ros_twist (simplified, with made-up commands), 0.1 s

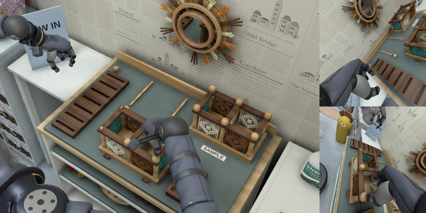R 459 -162 971, 0 -1 -100, 40 91 -1, 22, tips 15 21 124, 15 72 126, 6 43 74, -10 40 66, -21 39 60. L 469 259 1017, 0 0 -100, -97 26 0, 21, tips 15 -22 125, 15 -72 126, 6 -43 74, -10 -40 66, -21 -39 60. Base. Camera -23 -618 1931, 48 43 -76, 68 -74 1

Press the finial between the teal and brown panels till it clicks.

right_twist: {linear: {x: 0.000, y: 0.001, z: -0.039}, angular: {x: 0.00, y: 0.00, z: 0.00}}
right_gripper: {position: 0.022}
right_thumb: {thumb_x: 0.000, thumb_y: 0.000, thumb_z: 0.000}
right_index: {index_x: 0.000, index_y: 0.000, index_z: 0.000}
right_middle: {middle_x: 0.000, middle_y: 0.000, middle_z: 0.000}
right_ring: {ring_x: 0.000, ring_y: 0.000, ring_z: 0.000}
right_little: {little_x: 0.000, little_y: 0.000, little_z: 0.000}
left_twist: {linear: {x: 0.000, y: 0.000, z: 0.000}, angular: {x: 0.00, y: 0.00, z: 0.00}}
left_gripper: {position: 0.021}
left_thumb: {thumb_x: 0.000, thumb_y: 0.000, thumb_z: 0.000}
left_index: {index_x: 0.000, index_y: 0.000, index_z: 0.000}
left_middle: {middle_x: 0.000, middle_y: 0.000, middle_z: 0.000}
left_ring: {ring_x: 0.000, ring_y: 0.000, ring_z: 0.000}
left_little: {little_x: 0.000, little_y: 0.000, little_z: 0.000}
cmd_vel: {linear: {x: 0.000, y: 0.000}, angular: {z: 0.00}}
